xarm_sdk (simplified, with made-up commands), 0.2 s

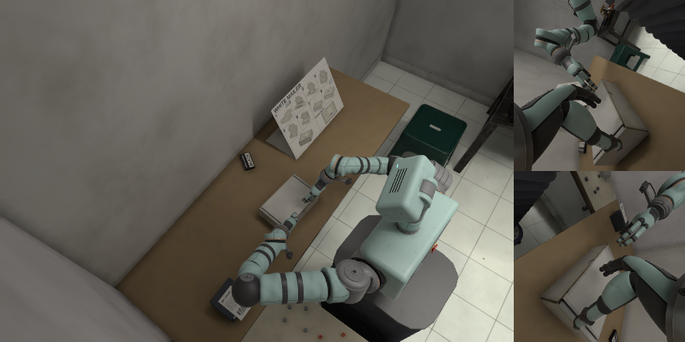R 410 -67 123, 35 -10 -93, 4 99 -9, 81, tips 12 -10 103, 18 90 104, 4 89 106. L 394 122 130, 31 -16 -94, -1 98 -18, 70, tips 13 2 104, 18 -81 105, 4 -81 105. Base. Camera 31 586 1542, 38 -35 -86, -74 -66 -6
right.set_servo_cartesian([409.6, -67.2, 122.8, -174.2, 20.4, 179.5])
right.set_gripper_position(850)
right.move_thumb(12.3, -10.0, 103.3)
right.move_index(17.9, 89.5, 104.0)
right.move_middle(3.5, 89.3, 105.6)
left.set_servo_cartesian([393.6, 122.1, 130.3, -169.2, 17.6, -175.9])
left.set_gripper_position(738)
left.move_thumb(12.5, 1.8, 104.5)
left.move_index(17.9, -80.8, 105.0)
left.move_middle(3.7, -80.7, 105.0)
base.move(0.0, 0.0, 0.0)

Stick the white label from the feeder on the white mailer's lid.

right.set_servo_cartesian([401.9, -67.2, 126.3, -174.2, 20.9, 179.6])
right.move_thumb(12.4, -9.6, 103.4)
right.move_index(18.3, 88.8, 104.8)
right.move_middle(3.6, 89.1, 105.4)
left.set_servo_cartesian([386.2, 122.5, 133.8, -169.2, 18.2, -175.9])
left.set_gripper_position(736)
left.move_thumb(12.3, 2.0, 104.0)
left.move_index(17.9, -81.0, 104.9)
left.move_middle(3.3, -80.6, 104.7)
base.move(-37.1, 0.0, -0.1)
